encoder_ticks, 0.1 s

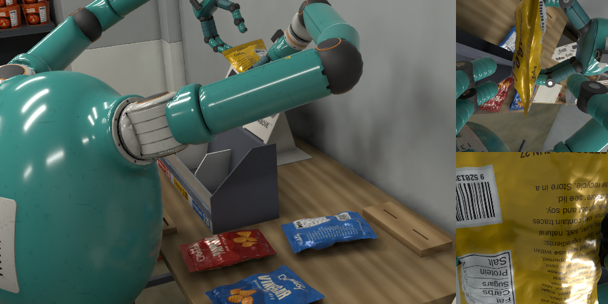R joints 101 81 -73 100 138 -64 -140, 469 -144 281, 7 70 -71, -100 6 -4, 96, tips 0 -61 145, 12 51 147, -12 53 146. L joints 108 45 -53 82 -60 76 -24, 466 -64 377, -2 -70 -72, -2 -72 70, 60, tips 0 39 145, 12 -38 147, -12 -38 147. Torso joints 475. Base. Camera -705 -1018 672, 71 60 -36, 63 -78 -7
3201,2970,1215,3191,3619,1325,456,96,0,-61,145,12,51,147,-12,53,146,3277,2561,1446,2978,1365,2910,1777,60,0,39,145,12,-38,147,-12,-38,147,475,0,0,2048

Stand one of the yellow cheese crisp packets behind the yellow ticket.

3198,2970,1222,3188,3624,1321,441,81,0,-57,146,12,48,147,-12,49,146,3262,2532,1431,2991,1340,2872,1786,60,0,39,145,12,-38,147,-12,-38,147,474,0,0,2048
